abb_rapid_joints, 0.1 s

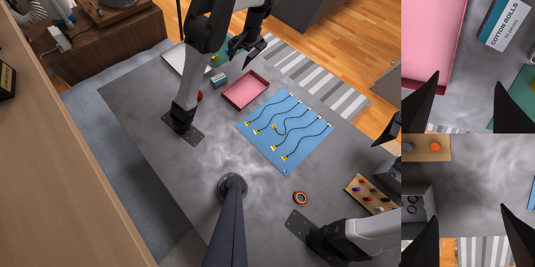R joints 0 26 74 81 87 -3, 399 -296 955, -2 5 -100, -5 100 5, 75. L joints 1 24 79 77 89 -2, 396 294 946, 0 -1 -100, 6 100 -1, 67. Camera -116 40 1462, 30 27 -91, 67 -74 0
T_ROB_R: MoveAbsJ [-0.4,26.1,74.0,81.0,87.0,-3.2], vmax, fine, tool0;
T_ROB_R: g_MoveTo 75.0;
T_ROB_L: MoveAbsJ [1.0,24.0,78.8,77.0,89.4,-2.2], vmax, fine, tool0;
T_ROB_L: g_MoveTo 67.1;

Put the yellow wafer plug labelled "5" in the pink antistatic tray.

T_ROB_L: MoveAbsJ [3.2,23.0,80.7,76.0,88.3,-5.7], vmax, fine, tool0;
T_ROB_L: g_MoveTo 63.1;
